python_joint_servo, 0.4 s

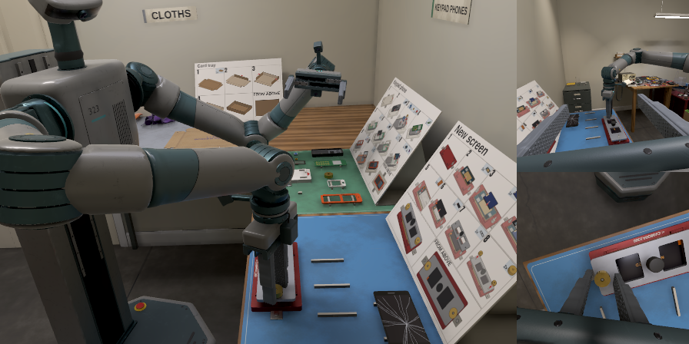R joints 102 44 -112 102 -84 75 -111, 610 -264 44, 0 0 -100, 23 97 0, 40. L joints 47 27 -1 94 -67 88 -33, 627 173 312, 4 -100 -7, -99 -5 12, 128. Torso joints 637. Camera 770 -853 576, -26 87 -42, 96 26 -7
right.servo_j([1.785, 0.765, -1.961, 1.780, -1.469, 1.304, -1.935])
right.gripper.move(0.040)
left.servo_j([0.819, 0.473, -0.026, 1.638, -1.177, 1.544, -0.582])
left.gripper.move(0.128)
torso.move(0.637)

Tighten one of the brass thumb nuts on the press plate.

right.servo_j([1.776, 0.764, -1.943, 1.778, -1.476, 1.323, -2.522])
right.gripper.move(0.018)
left.servo_j([0.821, 0.473, -0.026, 1.638, -1.177, 1.544, -0.581])
torso.move(0.636)
